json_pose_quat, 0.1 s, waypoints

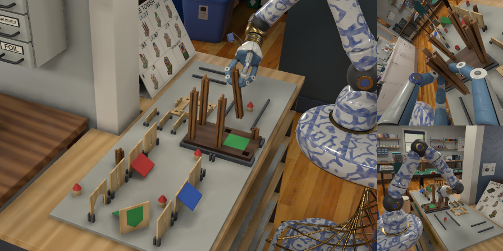R 416 145 195, -8 90 -43, 30 -39 -87, 10, tips 0 -4 146, 25 13 145, -4 5 147. Base. Camera 37 1525 991, 30 -77 -57, -92 -40 4
{"arm": {"position": [0.416, 0.145, 0.195], "rotation": [0.533, -0.831, -0.150, -0.047], "gripper": 0.010, "thumb": [0.000, -0.004, 0.146], "index": [0.025, 0.013, 0.145], "middle": [-0.004, 0.005, 0.147]}, "base": [0.000, 0.000, 0.000]}

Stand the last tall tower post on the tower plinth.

{"arm": {"position": [0.412, 0.190, 0.199], "rotation": [0.570, -0.789, -0.203, -0.112], "gripper": 0.012, "thumb": [0.000, 0.016, 0.133], "index": [-0.001, 0.000, 0.132], "middle": [0.022, -0.013, 0.125]}, "base": [0.000, -0.001, 0.000]}
